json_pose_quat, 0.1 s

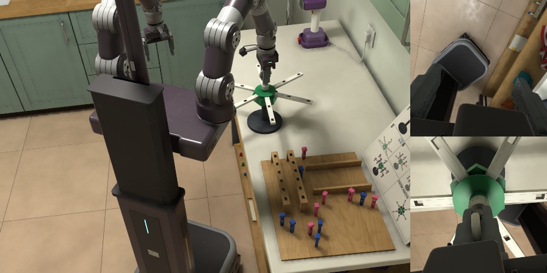R 439 -233 231, 0 0 -100, -82 -57 0, 11. L 413 220 273, 0 0 -100, 64 -77 0, 94. Base. Camera -1031 -707 1363, 65 34 -68, 40 -91 -7
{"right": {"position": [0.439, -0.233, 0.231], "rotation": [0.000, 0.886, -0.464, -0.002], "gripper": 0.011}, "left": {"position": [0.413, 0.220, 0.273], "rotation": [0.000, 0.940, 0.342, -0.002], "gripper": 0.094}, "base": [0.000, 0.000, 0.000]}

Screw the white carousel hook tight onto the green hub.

{"right": {"rotation": [0.003, 0.886, -0.464, 0.002], "gripper": 0.026}, "left": {"position": [0.412, 0.220, 0.273]}}
